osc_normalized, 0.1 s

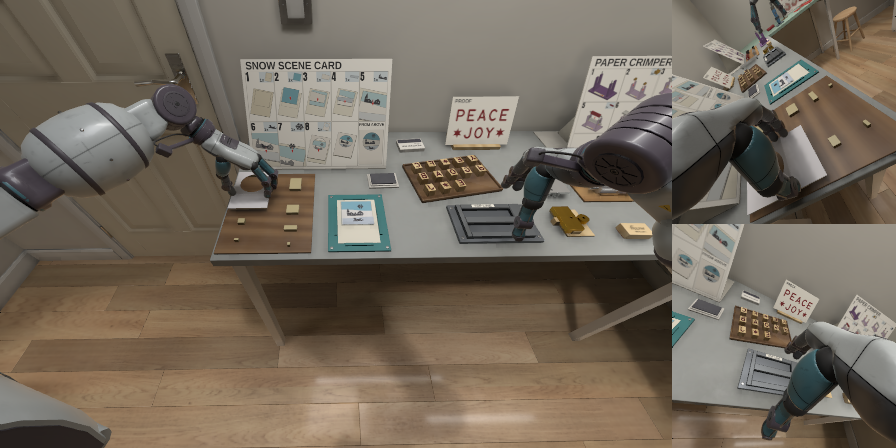R 680 -217 156, 0 0 -100, 100 0 0, 119, tips 21 -14 152, 30 130 154, 6 130 155. L 669 405 40, 0 -1 -100, -30 95 -1, 79, tips 21 -9 153, 34 -106 155, 9 -110 154. Base. Head 17 51. Camera 212 22 559, 61 18 -77, 29 -96 0

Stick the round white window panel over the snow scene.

[0.000, 0.000, 0.000, 0.000, 0.000, 0.000, -1.00, 0.000, 0.000, 0.000, 0.000, 0.000, 0.000, 0.000, 0.000, 0.000, 0.000, -0.026, 0.032, 0.000, 0.000, 0.000, -0.07, 0.000, 0.000, 0.000, 0.000, 0.000, 0.000, 0.000, 0.000, 0.000, 0.000, 0.000, 0.000, 0.000, 0.000]
